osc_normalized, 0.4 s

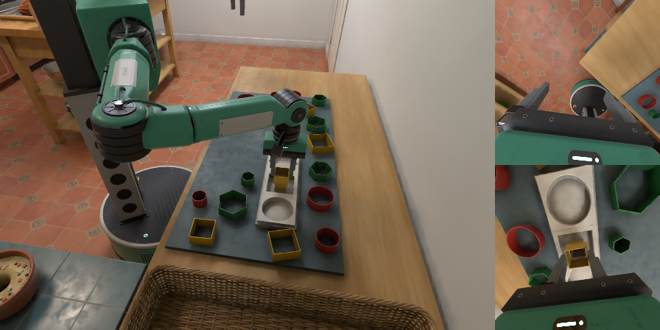R 372 -631 882, 0 0 -100, -85 53 0, 41. L 602 293 1080, 0 0 -100, 0 -100 0, 110. Base. Camera 42 -1161 1448, 29 69 -66, 92 -39 0

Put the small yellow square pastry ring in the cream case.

[0.000, 0.002, -0.063, 0.000, 0.000, 0.000, 0.36, 0.000, 0.000, 0.000, 0.000, 0.000, 0.000, -1.00, 0.000, 0.000, 0.000]
